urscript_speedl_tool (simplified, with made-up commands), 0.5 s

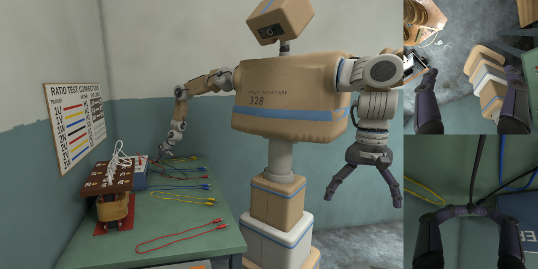R -318 495 1328, -63 77 13, -21 -1 -98, 7, tips 0 -13 129, 0 11 130. L 391 295 498, 0 100 0, -96 0 28, 126, tips 0 75 146, 0 -74 147. Base. Camera 531, -1 23 97, 100 3 0

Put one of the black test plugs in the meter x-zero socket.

right: speedl(in_tool([-0.047, 0.050, -0.226, -0.44, 0.08, -0.36]), a=5)
right: rq_move(255)
right: set_thumb([0.000, 0.017, -0.011])
right: set_index([0.000, -0.022, -0.019])
left: speedl(in_tool([0.000, -0.001, 0.000, 0.00, 0.00, 0.00]), a=5)
left: rq_move(0)
left: set_thumb([0.000, 0.000, 0.000])
left: set_index([0.000, 0.000, 0.000])
set_base([0.000, 0.000, 0.000])
